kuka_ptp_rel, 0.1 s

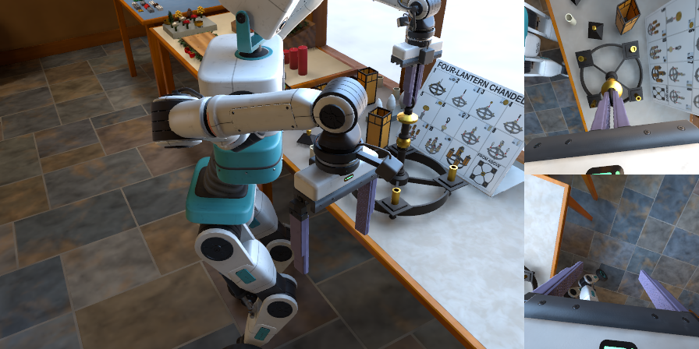R joints 30 127 -24 81 -60 105 -152, 234 -619 1145, 0 0 -100, -77 -64 0, 128. L joints 135 -3 -130 64 -32 84 164, 493 3 1085, 0 0 -100, 88 48 0, 7. Torso joints 326. Base. Camera 171 -1184 1701, -7 81 -59, 100 5 -5

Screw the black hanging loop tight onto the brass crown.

R: PTP_REL {A1 -0.01, A2 0.00, A3 0.01, A4 -0.10, A5 0.00, A6 0.05, A7 -0.08}
L: PTP_REL {A1 -0.80, A2 0.56, A3 1.77, A4 -0.04, A5 -1.81, A6 0.70, A7 -10.97}
L: GRIP(0.0)
